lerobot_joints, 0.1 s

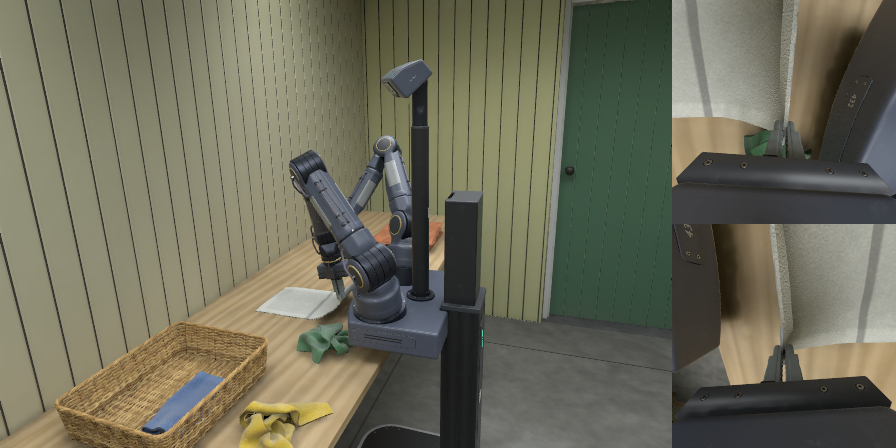R joints 38 30 38 136 -55 48 -42, 259 -228 906, -20 0 -98, 98 -1 -20, 4. L joints -35 48 9 118 -22 39 -27, 262 -33 904, -20 0 -98, -98 0 20, 5. Torso joints 569. Base. Camera -357 1399 1612, 38 -88 -28, -92 -39 -5
{"right_j1.pos": 38.3, "right_j2.pos": 29.5, "right_j3.pos": 37.9, "right_j4.pos": 136.2, "right_j5.pos": -55.1, "right_j6.pos": 48.1, "right_j7.pos": -41.9, "right_grip.pos": 4, "left_j1.pos": -34.7, "left_j2.pos": 48.5, "left_j3.pos": 8.7, "left_j4.pos": 117.5, "left_j5.pos": -21.7, "left_j6.pos": 38.6, "left_j7.pos": -26.6, "left_grip.pos": 4, "t1.pos": 568.5, "forward.pos": 0.0, "left.pos": 0.0, "turn_left.pos": 0.0}

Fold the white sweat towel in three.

{"right_j1.pos": 38.1, "right_j2.pos": 29.1, "right_j3.pos": 38.1, "right_j4.pos": 135.8, "right_j5.pos": -55.0, "right_j6.pos": 48.3, "right_j7.pos": -42.1, "right_grip.pos": 2, "left_j1.pos": -34.8, "left_j2.pos": 48.2, "left_j3.pos": 8.5, "left_j4.pos": 117.0, "left_j5.pos": -21.9, "left_j6.pos": 39.3, "left_j7.pos": -26.7, "left_grip.pos": 2, "t1.pos": 568.6, "forward.pos": 0.0, "left.pos": 0.0, "turn_left.pos": 0.0}
